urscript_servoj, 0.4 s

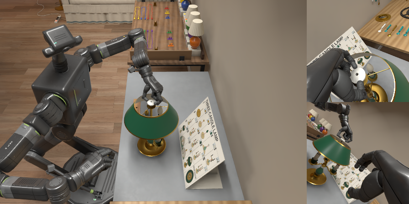R joints 119 112 -106 111 153 -61 -71, 332 -374 340, 35 54 -76, 41 64 65, 49, tips 15 15 124, 24 79 125, 6 78 125, -10 40 66, -22 39 60. L joints 106 34 -84 110 80 -61 67, 457 -22 354, -11 -34 -93, -92 38 -3, 20, tips 17 -22 107, 17 -70 108, 6 -45 64, -10 -42 57, -21 -41 52. Torso joints 262. Base. Camera 612 -890 1197, -12 72 -69, 99 16 0
servoj([2.0718, 1.9571, -1.8440, 1.9452, 2.6749, -1.0714, -1.2307]) # right
rq_move(125) # right
set_thumb([0.015, 0.015, 0.124]) # right
set_index([0.024, 0.079, 0.125]) # right
set_middle([0.006, 0.078, 0.125]) # right
set_ring([-0.010, 0.040, 0.066]) # right
set_little([-0.022, 0.039, 0.060]) # right
servoj([1.8517, 0.5856, -1.4745, 1.9242, 1.3954, -1.0648, 1.1703]) # left
rq_move(202) # left
set_thumb([0.017, -0.022, 0.107]) # left
set_index([0.017, -0.070, 0.108]) # left
set_middle([0.006, -0.045, 0.064]) # left
set_ring([-0.010, -0.042, 0.057]) # left
set_little([-0.021, -0.041, 0.052]) # left
set_torso([0.262])
set_base([0.000, 0.000, 0.0000])

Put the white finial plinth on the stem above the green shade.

set_index([0.024, 0.078, 0.125]) # right
set_little([-0.021, 0.039, 0.060]) # right
servoj([1.8468, 0.5867, -1.4771, 1.9290, 1.3877, -1.0618, 1.1741]) # left
rq_move(242) # left
set_thumb([0.017, -0.026, 0.106]) # left
set_index([0.018, -0.065, 0.106]) # left
set_ring([-0.010, -0.043, 0.057]) # left
set_little([-0.021, -0.041, 0.051]) # left
